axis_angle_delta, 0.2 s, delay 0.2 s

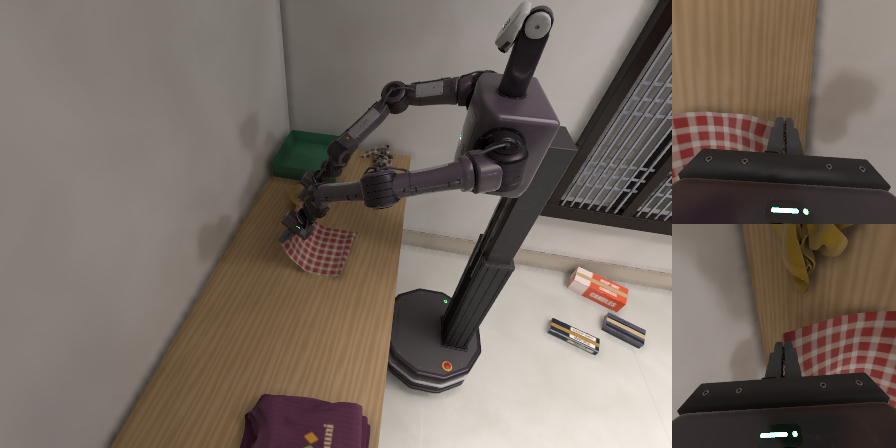R 697 -83 188, 61 0 -79, -79 0 -61, 2. L 698 169 190, 61 16 -77, 79 -6 61, 2. Base. Camera 347 992 1145, 13 -70 -70, -98 -20 2

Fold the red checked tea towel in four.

right position: 0.2 -0.1 0.0; rotation: -0.13 -0.99 -0.03 0.5; gripper: 0.0
left position: 0.2 0.0 0.0; rotation: -0.33 -0.94 0.01 0.4; gripper: 0.0
base: 0.0 0.0 0.0
